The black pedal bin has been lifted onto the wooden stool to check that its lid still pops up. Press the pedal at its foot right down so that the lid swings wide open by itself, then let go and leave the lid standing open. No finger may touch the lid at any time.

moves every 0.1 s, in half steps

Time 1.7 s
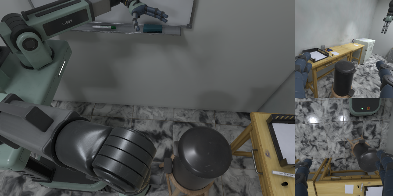C556 R491619269500600500508500600126t500425646i512574647m488574647e471569278 L501636441555507417417494444126t500575645i512426647m488426647e449630475

R500498500 L500498500
E510501
E535504
E569508
E600511
E616513
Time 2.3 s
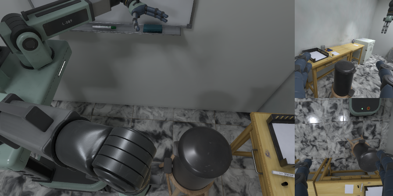C556 R491619269500600500508500600126t500425646i512574647m488574647e471569278 L501636441555507417417494444126t500575645i512426647m488426647e449630475

E613513
E590510
hold
hold
hold
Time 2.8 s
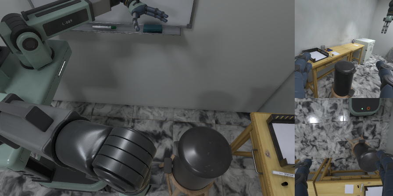C556 R491619269500600500508500600126t500425646i512574647m488574647e471569278 L501636441555507417417494444126t500575645i512426647m488426647e449630475

hold
hold
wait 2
L503508488504500502500t500492500i500509500m500509500
L506520474510498505500t500488500i500512500m500512500
L512536455515496507500t500489500i500511500m500511500
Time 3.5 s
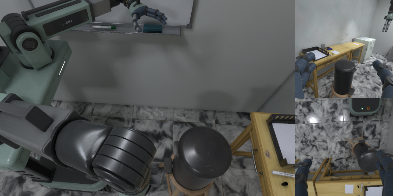C556 R491619269500600500508500600126t500425646i512574647m488574647e471569278 L502638439555510417417495444113t500566646i512436647m488436647e449630474

L515548439521496510500t500491500i500511500m500511500
L521562424527494514500t500493500i500511500m500511500
L524574410533494517500t500494500i500511500m500511500
L527582400534492519500t500494500i500511500m500511500
L527586396535492517500t500494500i500511500m500511500
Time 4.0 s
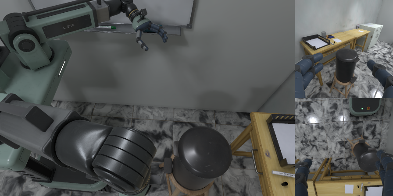C556 R491619269500600500508500600126t500425646i512574647m488574647e471569278 L506650425556528422420497440089t500556646i512450647m488450647e450631459

L525588394535492517500t500493500i500511500m500511500
L523588394535492517500t500492500i500511500m500511500
L519586393535492517500t500491500i500512500m500512500
L518586391533492515500t500491500i500512500m500512500
L514584391533492513500t500491500i500512500m500512500
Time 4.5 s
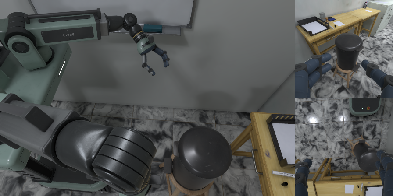C556 R491619269500600500508500600126t500425646i512574647m488574647e471569278 L511670402556553436423503436058t500543646i512468647m488468647e453634436

L510586388531492513500t500491500i500513500m500513500
L506584390531492513500t500489500i500513500m500513500
L502586390529492513500t500488500i500512500m500512500
L500586390529492511500t500487499i500506499m500506499
L496588391527492510500t500487499i500504499m500504499
